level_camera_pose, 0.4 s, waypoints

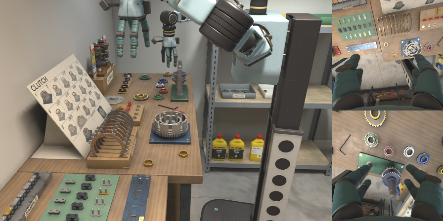R 14 392 1449, 1 100 0, -26 0 97, 78, tips 18 -47 131, 19 47 131, -19 47 131, -19 -47 131. L -90 175 806, 0 100 0, 22 0 98, 112, tips 19 66 131, 19 -66 131, -19 -66 131, -19 66 131. Base. Camera 561, 0 42 91, 100 0 0
R503598612501600500474500597078t500500500i500500500m500500500r500500500 L477544452500600500522500598112t500500500i500500500m500500500r500500500 B500500500

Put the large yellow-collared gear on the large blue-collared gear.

R470625593500600501447500585078 L478544451
